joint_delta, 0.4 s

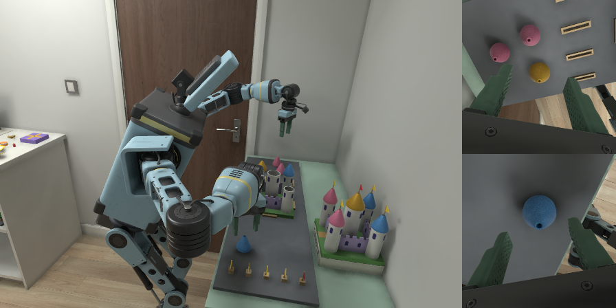R joints 118 71 -92 136 92 -90 -45, 350 -291 962, 0 0 -100, -94 -35 0, 64. L joints 138 39 -102 75 -73 99 -3, 576 284 1114, 0 1 -100, -62 -78 0, 58. Torso joints 427. Base. Camera 258 -1063 1570, 4 92 -40, 100 -2 5

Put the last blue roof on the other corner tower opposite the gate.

R472492430492429559502496 L504500501500501503500500 T498
